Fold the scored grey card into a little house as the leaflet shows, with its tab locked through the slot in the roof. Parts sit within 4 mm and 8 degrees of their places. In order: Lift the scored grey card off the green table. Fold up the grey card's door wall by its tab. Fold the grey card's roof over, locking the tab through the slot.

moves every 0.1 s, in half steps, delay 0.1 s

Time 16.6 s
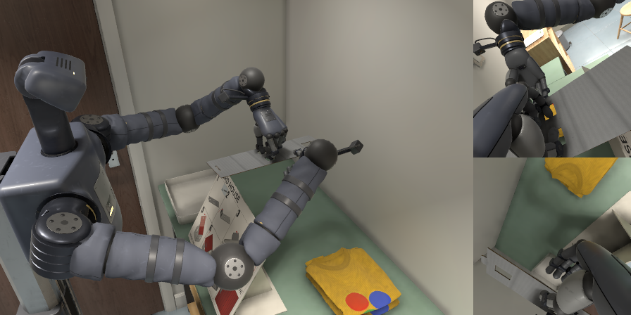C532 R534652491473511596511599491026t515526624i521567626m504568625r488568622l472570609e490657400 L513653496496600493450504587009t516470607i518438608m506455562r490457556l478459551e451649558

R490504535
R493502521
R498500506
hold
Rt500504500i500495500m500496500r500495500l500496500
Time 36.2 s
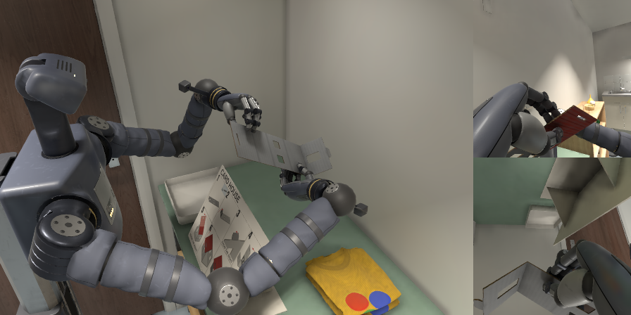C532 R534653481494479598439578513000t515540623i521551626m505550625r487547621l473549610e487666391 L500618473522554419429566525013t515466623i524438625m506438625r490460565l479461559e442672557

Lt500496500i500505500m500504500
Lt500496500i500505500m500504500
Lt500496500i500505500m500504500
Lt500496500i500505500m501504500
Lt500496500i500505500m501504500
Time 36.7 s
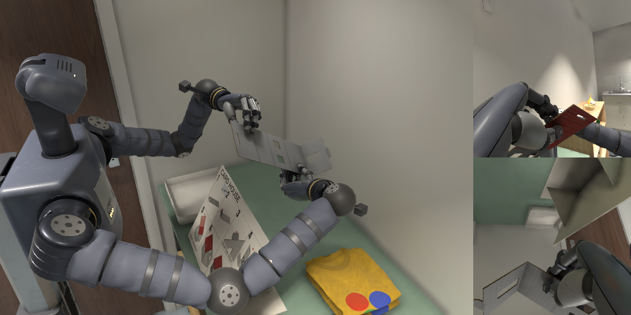C532 R534653481494479598439578513000t515540623i521551626m505550625r487547621l473549610e487666391 L500618473522554419429566525002t515461624i524445626m506445625r490460566l479461560e442672557

Lt500501500i500501500m500504500
Lt501485494i498507497m499506497r500500499l500500499
Lt503471486i496513494m499511493r500500497l500500497
Lt505462479i495518491m498515490
Lt505464480r500500497l501500497
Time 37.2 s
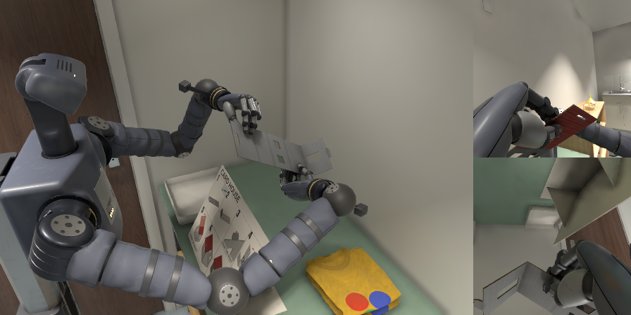C532 R534653481494479598439578513000t515540623i521551626m505550625r487547621l473549610e487666391 L500618473522554419429566525000t515459624i523448625m507448625r490460564l479461558e442672557

Li495518491m497516491r500500497l501499498
Li494517491m496516490l501499498
Lt505464479r500500497l500500498
L500500500499500502500
R503500503501502490500 L507498498496490511500r500499497l500500498
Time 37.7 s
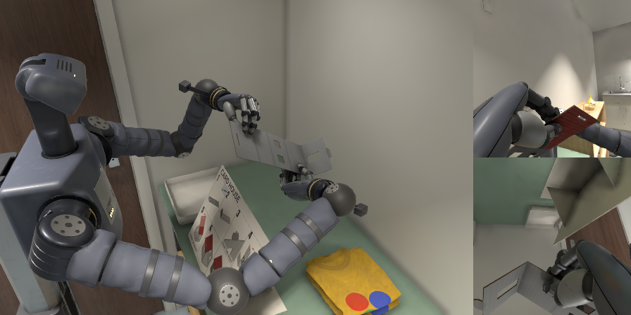C532 R534653481494479598439578513000t515540623i521551626m505550625r487547621l473549610e487666391 L500618473522554419429566525000t515459624i524448625m507447625r490460561l479460555e442672557

R507500505502504477500 L513496498491478520500
R509500505499506472500 L518496498488474523500
R509500505499504472500 L519496500488474523500t506465480i496518491r500499498l500499498
R509498503501504473500 L520494503488474523500
R509498503502506471500 L523496506486476523500
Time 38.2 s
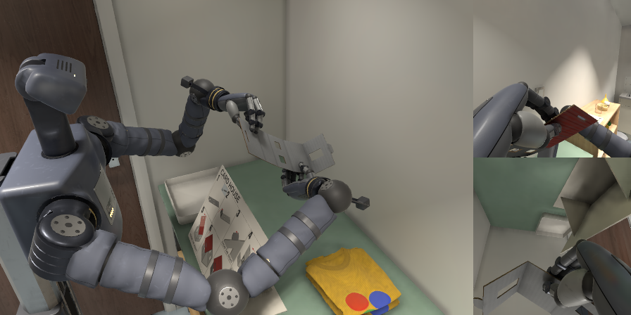C532 R536654482494480598455588515000t515540623i521552626m505550625r487547621l473549610e487667390 L504618473527552419416554506000t515458624i523448625m507447625r490459557l479460552e444671555

R509500505500506470500 L525496507483476524500i497519491r499498499l500499500
R509500505499504472500 L526496509483476526500
R509500505501504473500 L530494512483478526500
R509500505501504473500 L531494515483480524500
R509498505499506472500 L532496517481480525500
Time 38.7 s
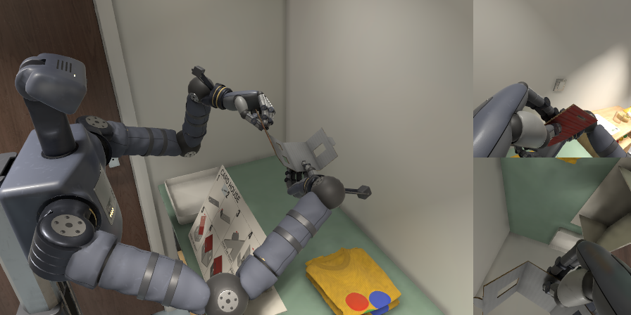C532 R538654483493481598481597517000t515540623i521552626m505550625r487547621l473549610e486668388 L512616475534546418407532479000t515458624i523448625m507448624r490457556l478458551e449668551

R507498505501506473500 L531496521481482525500
R507498505501504473500 L530498523481482525500
R509498503501504473500 L532500524478484526500
R509498503501504473500 L533502526478484526500
R507500505500504475500e498502489 L533502528478486526500
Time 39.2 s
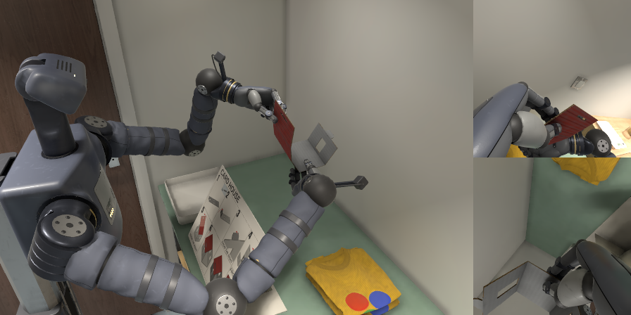C532 R541653484492483598507598518000t515540623i521552626m505550625r487547621l473549610e485669386 L521615481538538416409503460000t515458624i523448625m507448624r490457556l478458551e454666547

R506498506500506475500 L530504529478488526500
R507498505499506472500 L528508529476488526500
R509498505500504470500 L526510530476488526500
R509498505500504470500 L521512531476490526500
R507498505501506473500 L518514527474492527500
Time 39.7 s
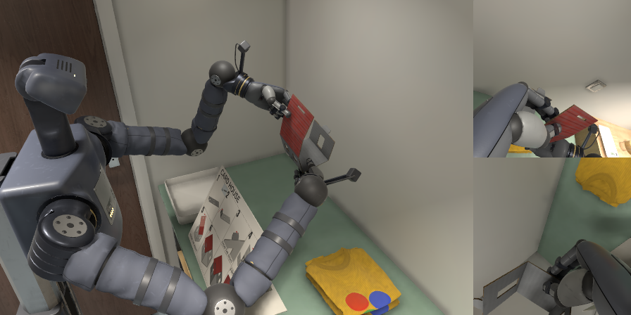C532 R543653486492485599534593517000t515540623i521552626m505550625r487547621l473549610e484671384 L529616489540529413417471452000t515458624i523448625m507448624r490457556l478458551e456664545

R507500505501506473500 L515516524474494527500
R507500505501504473500 L511516523476496528500
R507498505501504473500 L507516522476496528500
R507498505501504473500 L505516521476498528500
R507498505500506470500 L504520520476498528500i496517491
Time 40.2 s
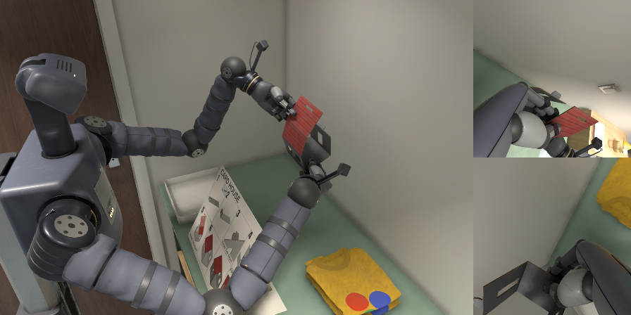C532 R545653487493486599557580516000t515540623i521552626m505550625r487547621l473549610e483673383 L533620496539518410432440459000t515458624i523448625m507447625r490457556l478458551e456665543

R508498507500506470500 L502520518476500528500
R506498506501504473500 L501520515476502528500
R507500505500504475500 L500520513478504528500
R507500505500506475500 L498520512478504528500
R505498504500504475500 L497518509479504529500
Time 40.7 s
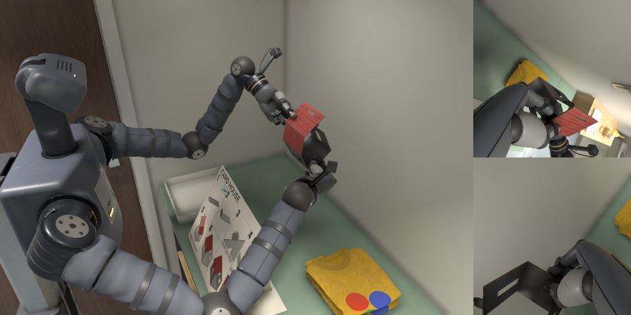C532 R548653489494488599577562513000t515540623i521552626m505550625r487547621l473549610e481676383 L533625501535507407451416476000t515458624i522448625m507447625r490457556l478458551e456666542

R503498503501504479500 L497518509483504526500e498498506
R504498501500502487500 L498510506488502515500e497496509
Lm498518489
R500500500
hold
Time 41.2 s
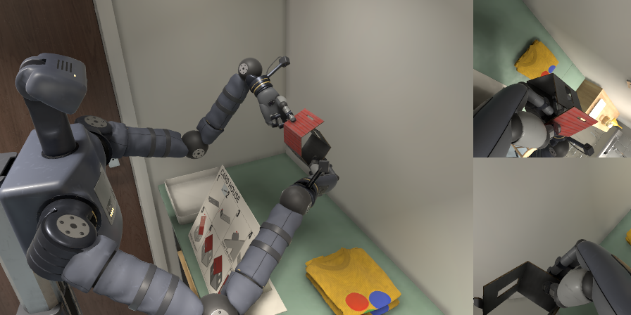C532 R549652489494489599586549511000t515540623i521552626m505550625r487547621l473549610e480678384 L533628503533500405467406489000t514458624i522448625m506447625r490457556l478458551e456666543

hold
Lm500517490
L500500500499502502500
L502500501497502508500e502488507
L504500501496500511500e501486511
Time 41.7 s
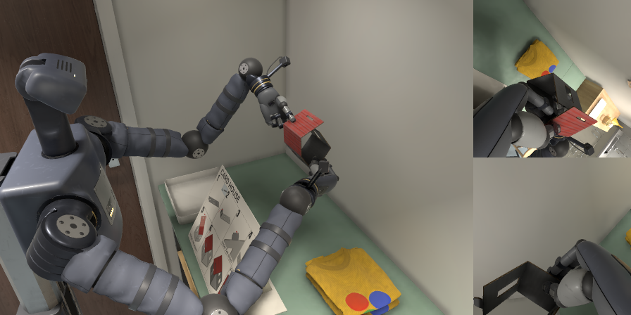C532 R549653489494489599586550511000t515540623i521552626m505550625r487547621l473549610e480678384 L533629503532500405468406489000t514458623i521448625m505447625r490457556l478458551e456665543

L504502501495500513500e501486511
Rt502532484i497471484 L504502501494500513500
L504500501494500511500
L502500501497500509500
hold
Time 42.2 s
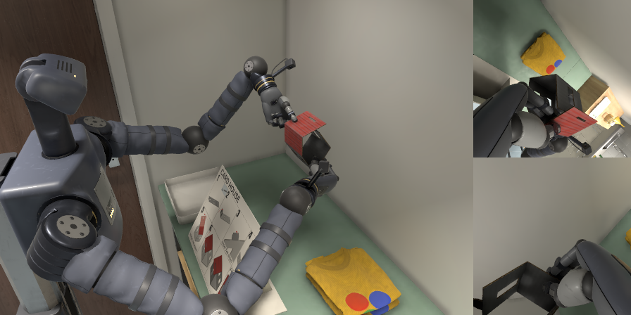C532 R549653489494488599586550511000t515540624i521551626m505550625r487547621l473549610e480678384 L534629503532499405479403494000t514458623i521448625m505447625r490457556l478458551e457662544

hold
L498500499
L496502499499502502500
L496502499499502504500e495498507
L497502497498500506500e494496513
L496502499497500508500e494494513
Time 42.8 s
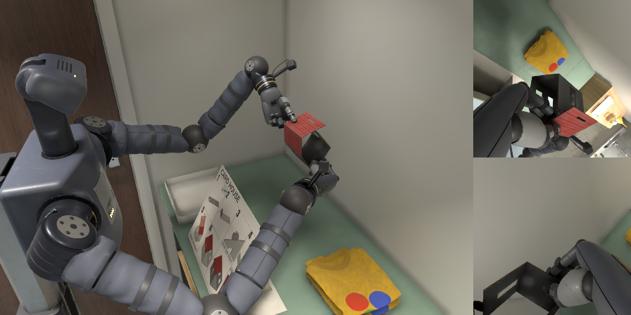C532 R549653489494488599586550511000t515540624i521551626m505550625r487547621l473549610e480678384 L534629503532499405482402495000t514458623i521448625m505447625r490457556l478458551e457661545

L496502499495500507500e497494509
L498502499
L499502497499500502500
L501500498
hold
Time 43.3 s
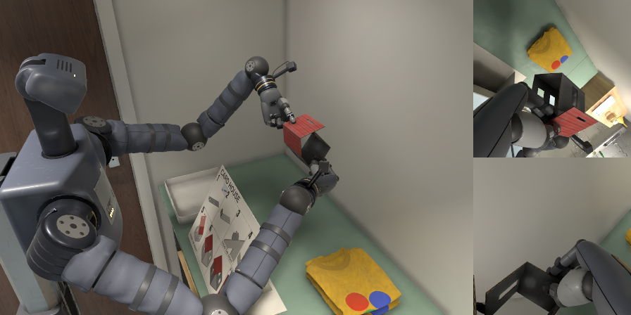C532 R549653489494488599586550511000t515540624i521551626m505550625r487547621l473549610e480678384 L533630503532499405486401496000t514458623i521448625m505447625r490457556l478458551e456661547

hold
L500500500501500498500
L502498501502500494500
L504498501503500492500
Rt503533482i497472484m499498499 L502498501503500492500t506466481m499518489
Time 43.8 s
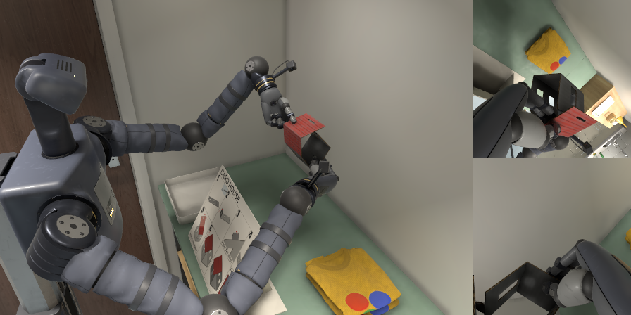C532 R549653489494488599586550511000t515540624i521551626m505550625r487547621l473549610e480678384 L534630503532499405483402495000t514458623i521448625m505447625r490457556l478458551e456660547

L502498501502500494500
L502496501502500494500
hold
L500498500501500498500
hold
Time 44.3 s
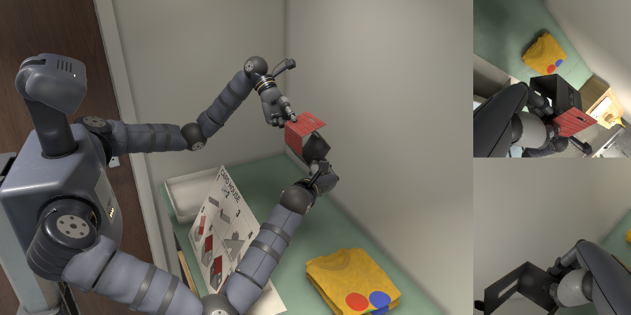C532 R549653489494488599586550511000t515540624i521551626m504550625r487547621l473549610e480678384 L534629503532499405478403493000t514458623i521448625m506447625r490457556l478458551e456661547

L500500500
hold
L499502497
L495504496
Rt502532483i497472484
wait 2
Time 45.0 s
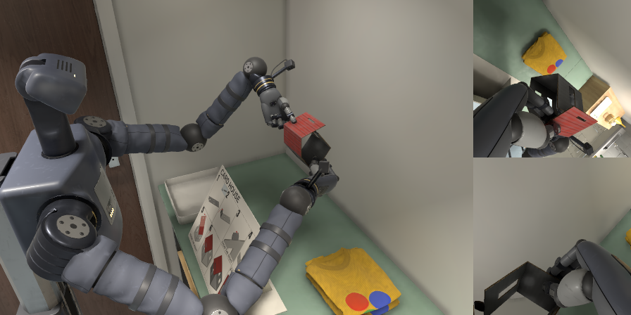C532 R549653489494488599586550511000t515540624i521551626m504550625r487547621l473549610e480678384 L533630503532499405478403493000t514458624i521448625m506447625r490457556l478458551e455661547

L498500499501500498500
hold
L498500499i498517492m498519488
hold
L498500499499500502500
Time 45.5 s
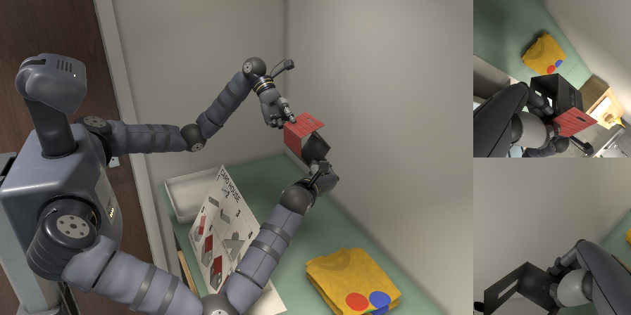C532 R549653489494488599586550511000t515540624i521551626m504550625r487547621l473549610e480678384 L533630503532499405477403493000t514458623i521448625m506447624r490457556l478458551e455662548

hold
hold
L499500497499500502500
L497502497499500504500
L496502499498500506500
